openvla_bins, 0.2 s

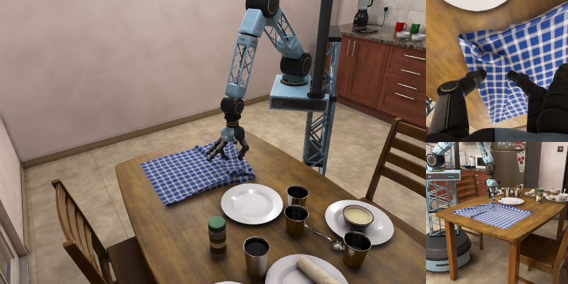R 102 72 1606, 5 87 50, -100 5 0, 44, tips 0 -35 176, 30 123 158, 0 33 178, -30 124 157. Camera 968, -5 -87 -50

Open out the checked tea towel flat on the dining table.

128 130 130 129 148 140 91 128 123 128 128 128 128 128 132 128 128 128 128
